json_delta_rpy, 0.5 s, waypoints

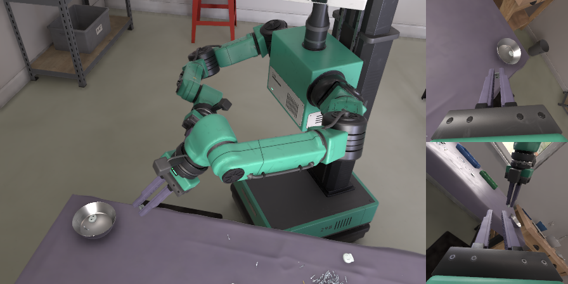R 503 239 730, 51 86 -7, 67 -34 66, 21. L 637 353 745, 65 -13 -75, 34 -83 45, 11. Camera 676 917 1402, -24 -71 -66, -94 33 0

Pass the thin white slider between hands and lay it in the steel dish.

{"right": {"position": {"x": 0.1, "y": 0.6, "z": -0.1}, "rotation": {"roll": -0.1, "pitch": 0.0, "yaw": 0.1}}, "left": {"position": {"x": 51.0, "y": -24.9, "z": -5.0}, "rotation": {"roll": 25.2, "pitch": -7.1, "yaw": -14.3}, "grip": 0.10}}
